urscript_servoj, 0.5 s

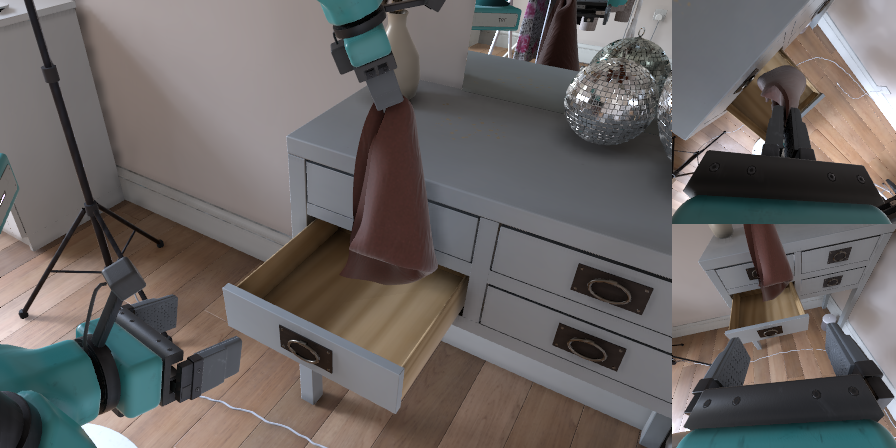R joints 39 37 130 105 57 -8, 464 -305 860, 77 55 -30, 60 -80 7, 94. L joints -16 52 71 150 -43 22, 750 -23 979, 37 -7 -93, -18 -98 0, 7. Camera 515 -730 1290, 18 79 -58, 97 -22 0
servoj([0.6831, 0.6434, 2.2719, 1.8381, 1.0001, -0.1436]) # right
rq_move(0) # right
servoj([-0.2846, 0.9028, 1.2448, 2.6093, -0.7583, 0.3798]) # left
rq_move(237) # left

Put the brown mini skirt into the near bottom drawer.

servoj([-0.2339, 1.0281, 1.2980, 2.4892, -0.5881, 0.4991]) # left
rq_move(239) # left
